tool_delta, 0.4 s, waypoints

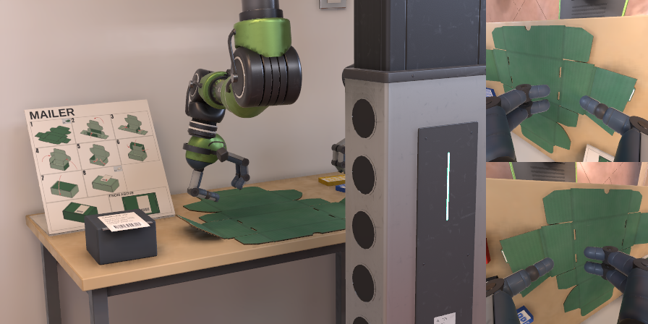R 245 406 1785, -37 91 -19, -81 -42 -41, 40, tips 0 -26 129, 12 31 131, -12 31 131. L -45 406 1642, 37 91 19, -81 42 -40, 39, tips 0 26 128, 12 -30 130, -12 -30 130. Base. Camera 492, -1 20 98, 100 3 0

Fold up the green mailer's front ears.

R571492555499500500505t500495501i500500500m500500500 L571509554501500500506t500506501i500500500m500500500 B500500500
